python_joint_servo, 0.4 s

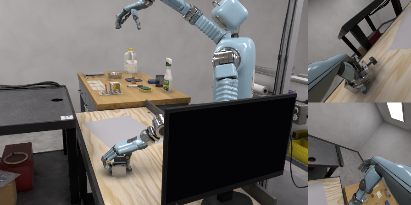R joints 125 34 -73 67 -102 87 -120, 591 63 553, 0 0 -100, 100 0 0, 108, tips 16 23 126, 25 155 127, 7 155 127, -11 156 122, -28 156 103. L joints -11 24 47 100 41 -61 -18, 331 586 17, -1 0 -100, -91 -42 1, 54, tips 15 -53 129, 24 -123 128, 6 -123 128, -11 -123 123, -28 -123 106. Torso joints 486. Camera -169 1415 562, 39 -88 -27, -91 -41 3
right.servo_j([2.177, 0.593, -1.266, 1.171, -1.783, 1.517, -2.087])
right.gripper.move(0.108)
right.move_thumb(0.016, 0.023, 0.126)
right.move_index(0.025, 0.155, 0.127)
right.move_middle(0.007, 0.155, 0.127)
right.move_ring(-0.011, 0.156, 0.122)
right.move_little(-0.028, 0.156, 0.103)
left.servo_j([-0.198, 0.416, 0.821, 1.745, 0.714, -1.069, -0.315])
left.gripper.move(0.054)
left.move_thumb(0.015, -0.053, 0.129)
left.move_index(0.024, -0.123, 0.128)
left.move_middle(0.006, -0.123, 0.128)
left.move_ring(-0.011, -0.123, 0.123)
left.move_little(-0.028, -0.123, 0.106)
torso.move(0.486)

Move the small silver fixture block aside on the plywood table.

right.servo_j([2.177, 0.592, -1.266, 1.169, -1.783, 1.516, -2.087])
left.servo_j([-0.196, 0.415, 0.818, 1.741, 0.711, -1.067, -0.316])
left.gripper.move(0.071)
left.move_thumb(0.016, -0.041, 0.128)
left.move_index(0.024, -0.136, 0.127)
left.move_middle(0.006, -0.136, 0.128)
left.move_ring(-0.011, -0.138, 0.123)
left.move_little(-0.028, -0.137, 0.107)
